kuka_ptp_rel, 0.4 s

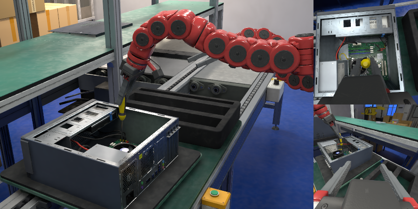R joints 31 11 -2 25 62 -31 -44, 703 -182 1127, 70 64 -32, 67 -74 -4, 80. L joints -20 27 16 9 10 -31 -11, 812 190 1089, 41 -1 -91, -4 -100 -1, 23. Torso joints 781. Camera 238 1120 1518, 40 -83 -38, -90 -43 -1

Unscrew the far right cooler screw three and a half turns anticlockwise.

L: PTP_REL {A1 8.78, A2 2.07, A3 -4.44, A4 -2.88, A5 2.23, A6 0.58, A7 -20.29}
L: GRIP(0.0)
